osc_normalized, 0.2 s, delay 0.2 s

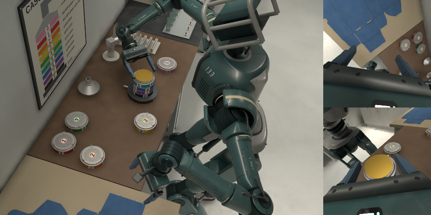R 358 -191 888, -51 77 -38, 84 55 0, 94. L 335 447 1014, 36 -8 -93, 45 -86 25, 110. Base. Camera 344 1127 2141, -4 -67 -74, -100 -3 9

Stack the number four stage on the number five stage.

[0.180, 0.144, 0.023, -0.053, -0.030, -0.162, -1.00, 0.000, 0.000, 0.000, 0.000, 0.000, 0.000, -1.00, 0.000, 0.000, 0.000]
